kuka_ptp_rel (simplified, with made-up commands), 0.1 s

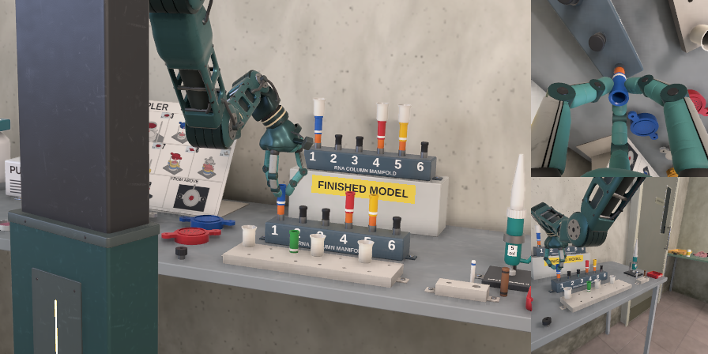R joints -22 33 75 -37 -89 -120, 572 122 120, 1 -1 -100, -71 70 -2, 14, tips 0 -17 152, 13 8 151, -12 7 151. Torso joints 787. Base. Camera -1019 -1038 551, 78 59 -20, 61 -79 3

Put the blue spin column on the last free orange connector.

PTP_REL {A1 0.01, A2 -0.04, A3 0.21, A4 0.00, A5 -0.11, A6 -0.09}
GRIP(15.3)
SET_thumb({thumb_x 0.0, thumb_y -1.0, thumb_z 0.2})
